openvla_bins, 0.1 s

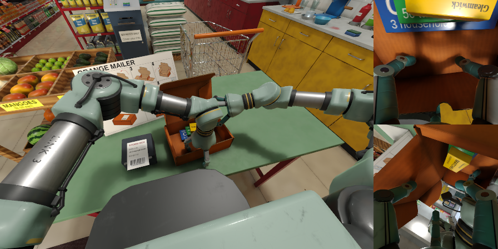R 77 -53 573, -91 20 36, -8 77 -64, 88, tips 0 -51 146, 45 26 147, -45 26 146. L 62 119 591, 0 65 76, 74 -51 44, 88, tips 0 51 146, 46 -26 145, -45 -26 146. Base. Camera 548, 0 -64 -77

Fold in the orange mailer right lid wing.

136 132 122 128 125 124 136 128 130 128 128 128 128 128 128 128 128 128 128 128 128 128 161 128 128 128 128 128 128 128 128 128 128 128 128
